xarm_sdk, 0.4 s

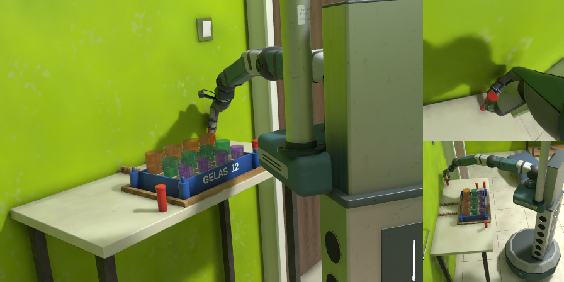R 866 152 57, 4 25 -97, 98 -18 0, 16, tips 15 30 124, 21 60 126, 4 61 125. Base. Camera -848 504 411, 96 -19 -22, -22 -97 -8
arm.set_servo_cartesian([865.5, 151.6, 57.1, -179.9, -14.9, 79.8])
arm.set_gripper_position(138)
arm.move_thumb(15.1, 30.0, 124.1)
arm.move_index(21.2, 60.1, 125.9)
arm.move_middle(3.8, 61.1, 124.6)
base.move(0.0, 0.0, 0.0)

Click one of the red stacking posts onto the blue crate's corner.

arm.set_servo_cartesian([847.7, 156.9, 129.4, -180.0, -15.0, 80.3])
arm.set_gripper_position(3)
arm.move_thumb(16.1, 39.0, 122.1)
arm.move_index(20.7, 53.8, 124.0)
arm.move_middle(3.9, 59.4, 123.9)
